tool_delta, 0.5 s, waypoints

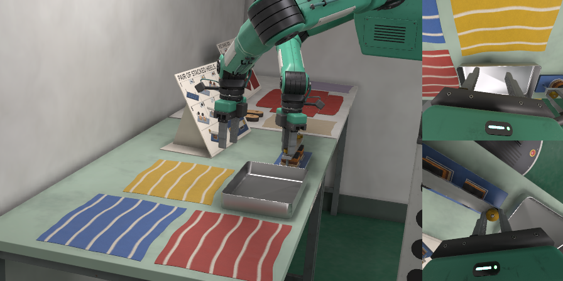R 273 531 1893, 1 100 0, 40 0 -92, 27. L 76 464 1701, 0 100 0, 46 0 89, 61. Base. Camera 614, 2 26 96, 100 -6 0

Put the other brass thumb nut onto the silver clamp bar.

R501499503500501604485 L500500500 B500500500
